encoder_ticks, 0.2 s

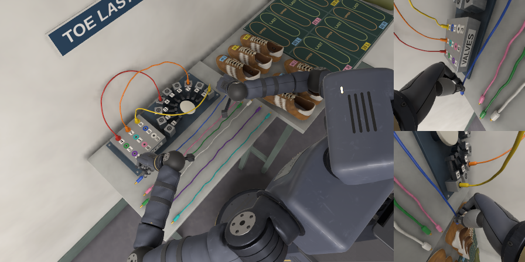R joints 41 36 -64 103 7 -91 31, 540 -241 72, 1 -61 -79, 98 17 -12, 0, tips 15 42 126, 16 56 127, 7 44 66, -10 40 59, -21 40 54. L joints 38 48 -65 113 8 -88 36, 499 286 73, 2 60 -80, -98 18 10, 0, tips 15 -42 126, 16 -56 127, 7 -44 66, -10 -40 59, -21 -40 53. Torso joints 774. Base. Camera 110 329 1056, 35 -29 -89, -69 -73 -3
2518,2458,1315,3221,2122,1007,2404,0,15,42,126,16,56,127,7,44,66,-10,40,59,-21,40,54,2476,2589,1308,3337,2137,1043,2455,0,15,-42,126,16,-56,127,7,-44,66,-10,-40,59,-21,-40,53,774,0,0,2048

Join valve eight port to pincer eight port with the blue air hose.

2523,2485,1391,3292,2252,949,2392,0,18,68,115,22,27,114,7,44,63,-10,41,57,-21,41,52,2486,2622,1383,3404,2287,1002,2456,0,18,-70,115,22,-28,115,7,-44,63,-10,-41,58,-21,-40,53,775,0,0,2048
